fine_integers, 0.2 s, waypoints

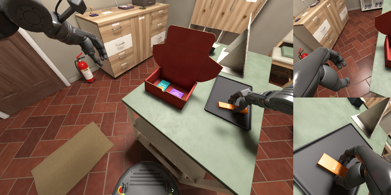R 443 -439 24, -1 0 -100, 96 -29 0, 29, tips 15 24 124, 24 68 125, 6 68 125, -10 40 60, -21 39 55. L 548 192 219, 1 -26 -97, -100 -1 -1, 31, tips 15 -23 125, 24 -70 125, 6 -70 126, -10 -41 66, -21 -39 59. Base. Head 0 41. Camera 166 -1 444, 62 0 -78, 1 -100 0
44285,-43886,2380,-25198,-18727,75,2898,1476,2357,12429,2387,6751,12544,630,6759,12525,-952,4018,6017,-2059,3928,5458,54826,19239,21893,20890,-20759,2845,3137,1525,-2320,12480,2412,-6959,12531,588,-6954,12564,-952,-4064,6615,-2121,-3938,5931,0,0,0,52,7158

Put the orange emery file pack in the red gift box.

44276,-43866,5305,-25203,-18734,79,1420,1586,3906,12040,2305,6022,12381,555,6119,12273,-954,4072,5749,-2064,3929,5321,54817,19253,21902,20886,-20753,2849,3183,1545,-2346,12477,2417,-6976,12535,589,-6971,12570,-953,-4064,6626,-2109,-3940,5967,6,0,3,32,7169
